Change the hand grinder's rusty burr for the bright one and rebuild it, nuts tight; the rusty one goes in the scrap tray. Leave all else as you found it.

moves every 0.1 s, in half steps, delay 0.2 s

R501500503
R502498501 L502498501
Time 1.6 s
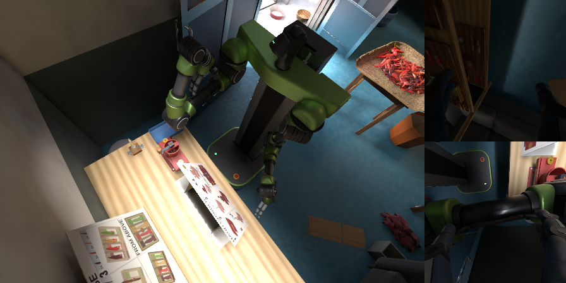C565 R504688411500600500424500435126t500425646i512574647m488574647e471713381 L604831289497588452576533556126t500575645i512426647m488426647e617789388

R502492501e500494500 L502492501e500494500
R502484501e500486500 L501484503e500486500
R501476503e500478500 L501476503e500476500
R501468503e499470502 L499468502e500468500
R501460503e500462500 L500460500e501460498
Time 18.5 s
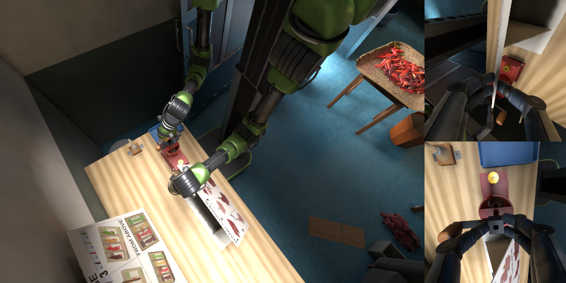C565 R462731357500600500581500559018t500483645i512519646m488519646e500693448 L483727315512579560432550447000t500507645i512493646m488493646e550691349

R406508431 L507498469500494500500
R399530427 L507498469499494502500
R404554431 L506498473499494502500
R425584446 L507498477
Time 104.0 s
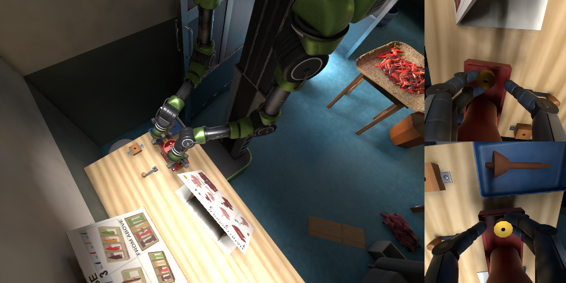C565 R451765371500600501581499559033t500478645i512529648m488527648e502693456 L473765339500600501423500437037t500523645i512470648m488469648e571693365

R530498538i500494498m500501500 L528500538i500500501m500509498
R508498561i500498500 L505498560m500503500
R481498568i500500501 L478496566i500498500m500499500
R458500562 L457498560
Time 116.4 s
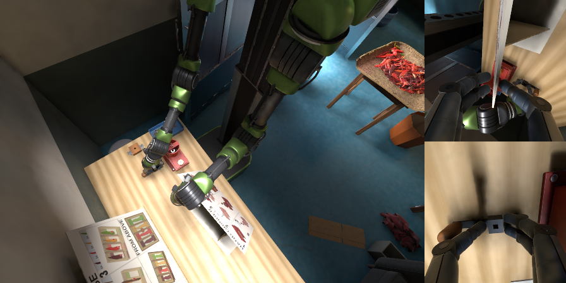C565 R438785338500600500581500559024t500479646i512520647m488520646e483683415 L485728306507579561435550443009t500513646i512486646m488487646e549690346

Rt500501500i500499500m500499500 Lt500495500i500505500m500505500
Rt500508497i500493498m500494498 Lt500499500i500505500m500505500
Rt500516493i500487495m500488495 Li500505500m500501500
Rt500521490i500483493m500483493 Lt500495498i500502499m500503499
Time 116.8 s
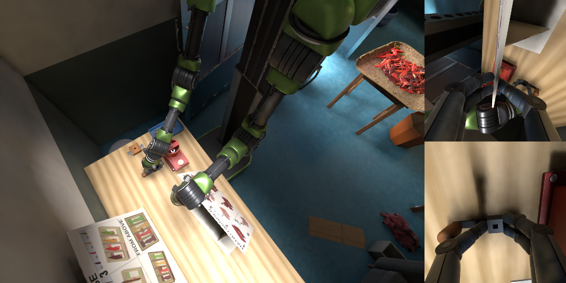C565 R438785339500600500581500559021t500481646i512519647m488519647e483683415 L485728306507579561435550443001t500509646i512491647m488491647e549690346

Rm500484494 Lt500487494i500507496m500509496
Ri500483493m500484494 Lt500480489i500513493m500515492
Lt500479488i500515492m500517491
Rm500483494
Lm500516492
hold
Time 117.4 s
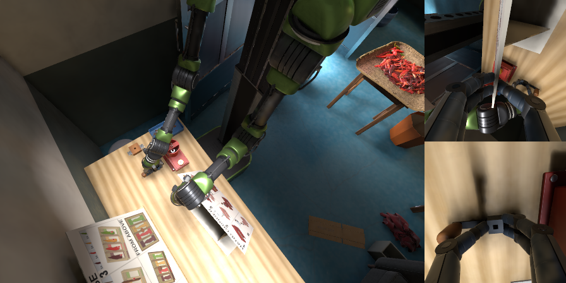C565 R438785339500600500581500559018t500483645i512518646m488518646e483683415 L485728306507579561435550443000t500507645i512493646m488493646e549690346

hold
hold
hold
R501496502
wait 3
R501482502 L499498510
R501464502 L497498518498502499500
R501440502 L496498528498504499500
R501420502 L496496534498506499500
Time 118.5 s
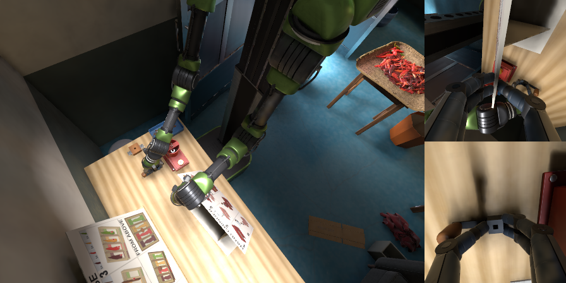C565 R438784339500600500581500559018t500483645i512518646m488518646e484684417 L484728307507579561435550443000t500507645i512493646m488493646e549690346

R501398504 L495496538500508500500
R501382504 L494496540500508500500
R501370502 L493498538500508500500
R501364502 L495498538500508500500
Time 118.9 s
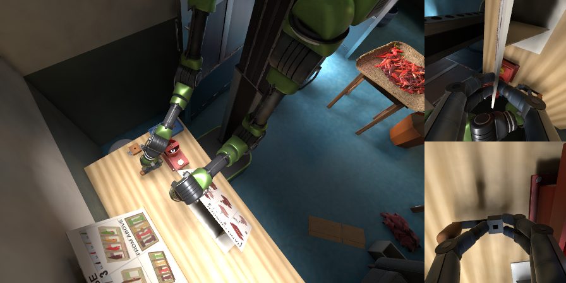C565 R438771339500600500581500559018t500483645i512518646m488518646e487687424 L484728312510579560433550445000t500507645i512493646m488493646e550691349

R503362503 L496498532
R508362507 L496498526500504500500
R525370520
R547384537 L499498510499502502500t500485493i500511495m500513494
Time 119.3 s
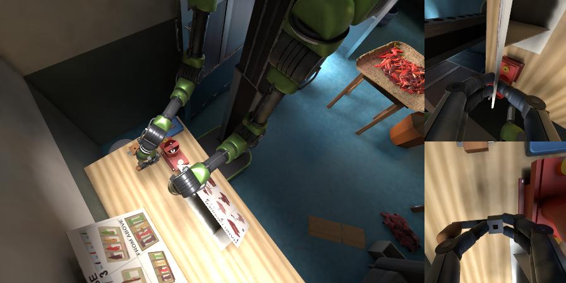C565 R438750339500600500581500559018t500483645i512518646m488518646e489689428 L483728317512579560431550448000t500507645i512493646m488493646e551691351

R573414556 Lt500495498i500504498m500504498
R592446570 Lt500501500i500499500m500499500
R597472574500500500500 L501496502t500502500i500498500m500498500
R591490572 Lt500503500i500497500m500497500
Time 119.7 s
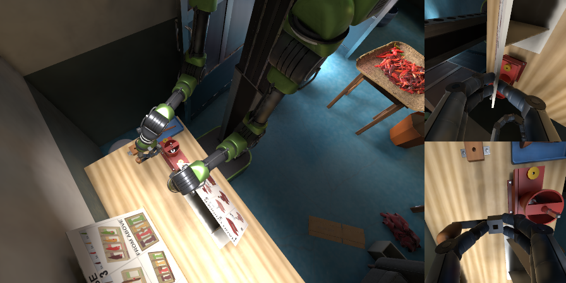C565 R446732344500600500581500559018t500483645i512518646m488518646e494691436 L482728318512579559430549449000t500508645i512492646m488492646e551691351

R576498559 L500496500t500503500i500496500m500496500
R559504547 Lt500513499i500488500m500488500
R541510531 L499494498t500516500i500485500m500485500
R523514520500498500500 L500490494
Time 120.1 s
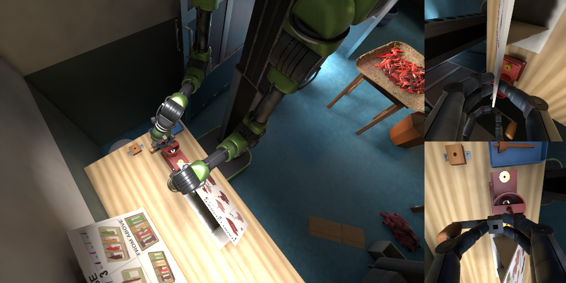C565 R460730355499600499581501559018t500483645i512518646m488518646e499693447 L482727318512580559430549449007t500512645i512488646m488488647e551691351

R512514510 L499476483
L496460472
L492448464
L493444462
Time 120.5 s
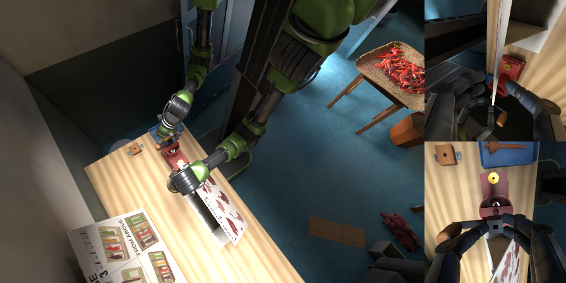C565 R463732358500600499581501559018t500483645i512518646m488518646e500693451 L482725317512579559430549449035t500527645i512475646m488475647e549691349

L493450467
L496460472
L497474482
hold
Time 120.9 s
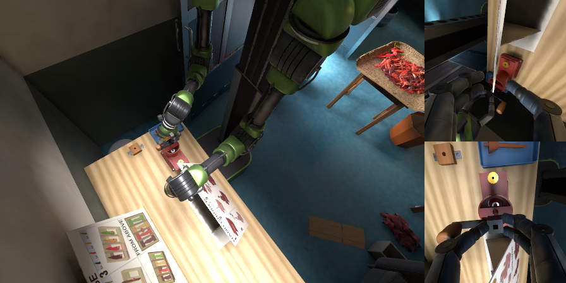C565 R464733358500600500580500559018t500483645i512518646m488518646e500693451 L481717310512580559430549448036t500527645i512474646m488474647e545689344

hold
hold
hold
R501500502t500519492m500483493
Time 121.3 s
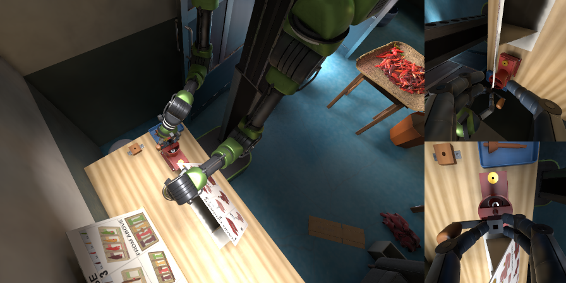C565 R464733358500600500580500559018t500483645i512518646m488518646e500693451 L480715308512580559430549449036t500527645i512474646m488474647e544688343

R501504502 L501498502
R502506501
R502506501
R502506501
R501508502
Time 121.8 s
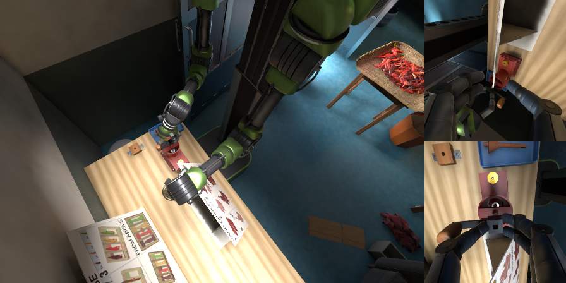C565 R464734358500600500580500559018t500483645i512518646m488518646e500693451 L480715308512580559430549449036t500527645i512474646m488474647e544688343

R501510502
R501512502
R501514502
R501514502
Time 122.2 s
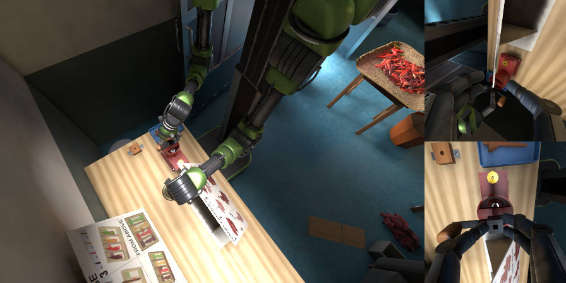C565 R464735358500600500580500559018t500482645i512518646m488518646e500693451 L480715309512580559430549449036t500527645i512474646m488474647e544688343

R501514502
R501514502
R501514502
R501514502
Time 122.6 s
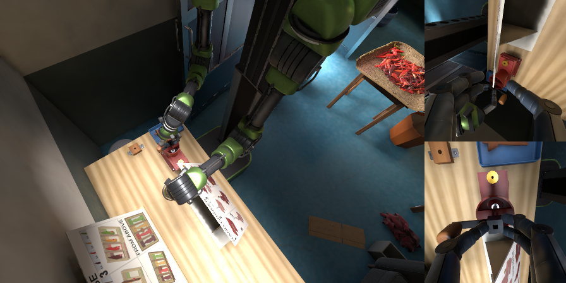C565 R464738358500600500580500559018t500482645i512518646m488518646e501693451 L480715308512580559430549449036t500527645i512474646m488474647e544688343

R501512502t500513495i500487496m500488496
Rt500504499i500496499m500496499
Rt500499500i500501500m500501500
Rt500498500i500502500m500503500
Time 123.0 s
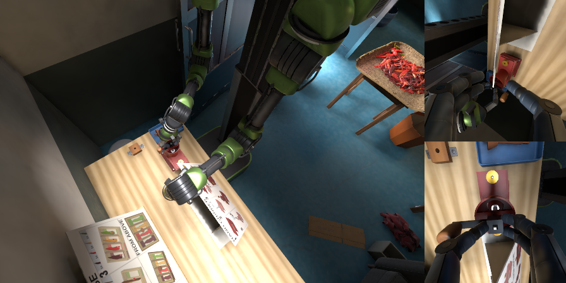C565 R464740358500600500580500559019t500481645i512518647m488518646e501693452 L480715309512580559430549449036t500527645i512474646m488474647e544688343

Rt500498500i500504500m500504500
Rt500497500i500505500m500504500
Rt500493500i500507500m500506500
Rm500505500
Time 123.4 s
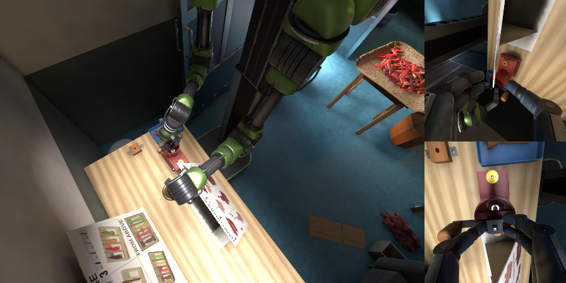C565 R464740358500600500580500559026t500478645i512521647m488522646e501693452 L480715309512580559430549449036t500527645i512474646m488474647e544688343

hold
Rm500502500
hold
hold
R499482502t500495500i500505500m500505500
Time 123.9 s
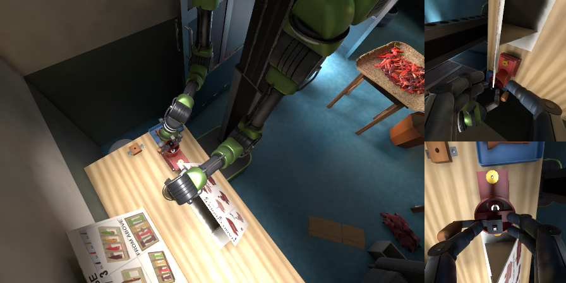C565 R464740358500600500580501559038t500472645i512527647m488527646e501693452 L480715309512580559430549449036t500527645i512474646m488474647e544688343

R499464502t500494500i500506500m500506500
R499442504
R497432510m500503500
R484432526
R469440545i500501500
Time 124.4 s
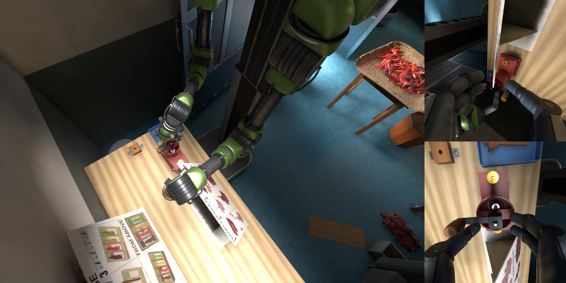C565 R464735358500600499580501559048t500467645i512532647m488532646e500693451 L480715309512579559430549449036t500527645i512474646m488474647e544688343

R452456567
R445468577
R442478579
R449484570
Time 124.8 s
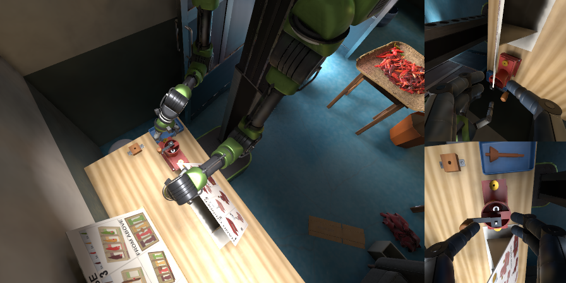C565 R458726365500600499580501559049t500466645i512533647m488533646e502693455 L480715308512579559430549449036t500527645i512474646m488474647e544688343

R462488557
R473492540
R484494524
hold
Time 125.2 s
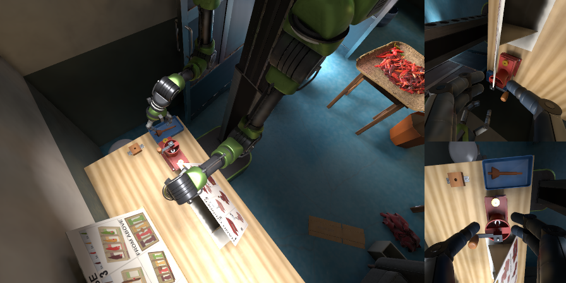C565 R450723376500600499580501559049t500466645i512533647m488533646e504693460 L480715309512580559430549449036t500527645i512474646m488474647e544688343

R498498506
hold
hold
hold
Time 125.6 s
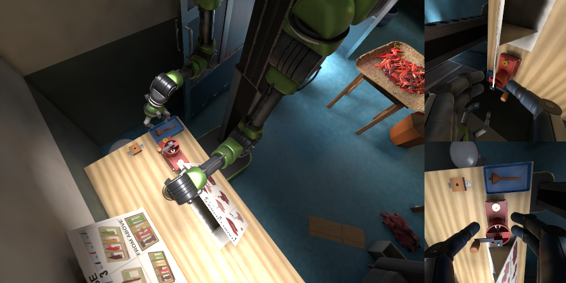C565 R449723378500600499580501559049t500466645i512533647m488533646e505693460 L480715309512579559430549449036t500527645i512474646m488474647e544688343

hold
R502500501
hold
hold
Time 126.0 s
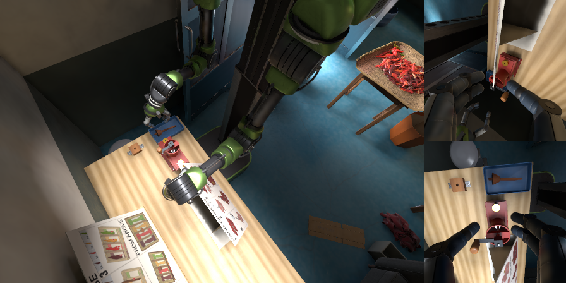C565 R449723378500600500580501559049t500466645i512533647m488533646e505693460 L480715309512580559430549449036t500527645i512474646m488474647e544688343

hold
hold
hold
hold
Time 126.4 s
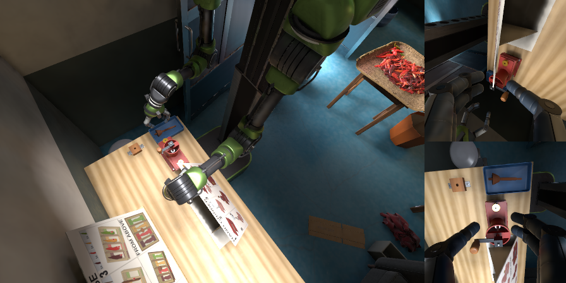C565 R449723378500600500580501559049t500466645i512533647m488533646e505693460 L480715309512580559430549449036t500527645i512474646m488474647e544688343

done
